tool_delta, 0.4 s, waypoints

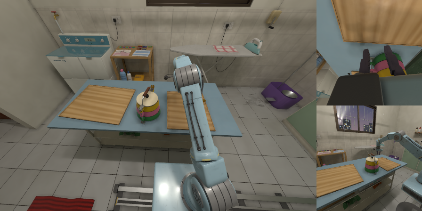R 147 516 669, 0 100 0, 24 0 -97, 32. Base. Camera 675, 0 74 67, 100 0 0

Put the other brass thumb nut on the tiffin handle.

R594525536500500440508 B500500500
